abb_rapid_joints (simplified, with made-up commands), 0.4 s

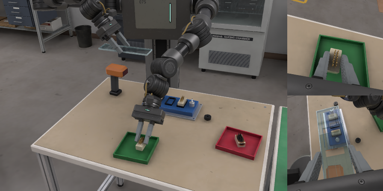R joints 106 40 -84 116 -57 15 -79, 503 -84 258, 15 63 -77, 97 -23 0, 56. L joints 87 -2 -118 40 -29 -10 -54, 840 49 44, 74 -16 -66, -22 -98 0, 24. Torso joints 619. Camera 1684 246 744, -84 -18 -51, -18 98 -5
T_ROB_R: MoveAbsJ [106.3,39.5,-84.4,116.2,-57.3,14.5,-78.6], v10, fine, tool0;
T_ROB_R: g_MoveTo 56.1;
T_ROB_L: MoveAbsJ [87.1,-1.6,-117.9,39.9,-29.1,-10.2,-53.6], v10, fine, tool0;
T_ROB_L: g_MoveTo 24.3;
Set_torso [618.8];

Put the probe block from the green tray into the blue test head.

T_ROB_R: MoveAbsJ [106.2,39.4,-84.5,116.3,-57.3,14.3,-78.5], v10, fine, tool0;
T_ROB_R: g_MoveTo 46.1;
T_ROB_L: MoveAbsJ [96.3,5.5,-116.5,59.7,-35.3,-16.5,-46.2], v200, fine, tool0;
T_ROB_L: g_MoveTo 0.3;
Set_torso [620.3];
